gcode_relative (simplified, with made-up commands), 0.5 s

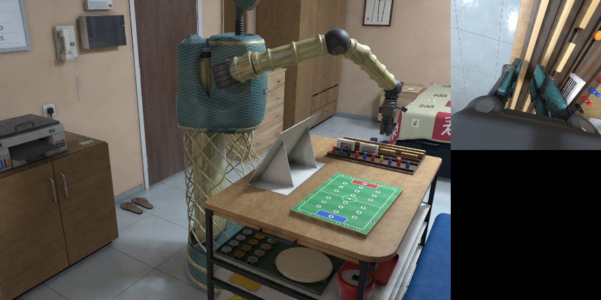R 809 202 110, -1 0 -100, -23 -97 1, 28. Base. Camera 827 -1996 749, -37 86 -34, 92 39 -1

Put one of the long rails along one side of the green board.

G91 G1 X2.2 Y-1.6 Z-17.7
